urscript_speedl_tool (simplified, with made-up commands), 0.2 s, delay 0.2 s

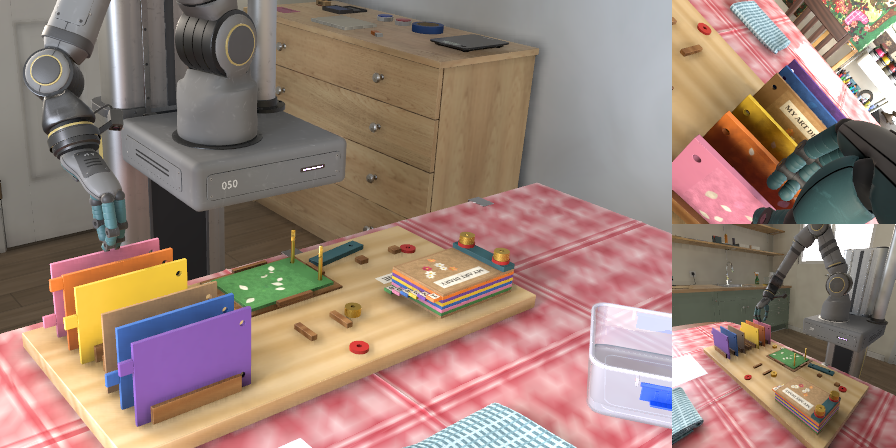R -276 456 995, 0 100 0, 62 0 -79, 17, tips 13 25 104, 17 54 105, 4 54 105. Base. Camera 600, 2 39 92, 100 -4 0

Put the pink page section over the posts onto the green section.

speedl(in_tool([0.000, 0.001, 0.003, 0.00, 0.00, 0.00]), a=5)
rq_move(201)
set_thumb([0.000, 0.000, 0.000])
set_index([0.000, 0.000, 0.000])
set_middle([0.000, 0.000, 0.000])
set_base([0.000, 0.000, 0.00])
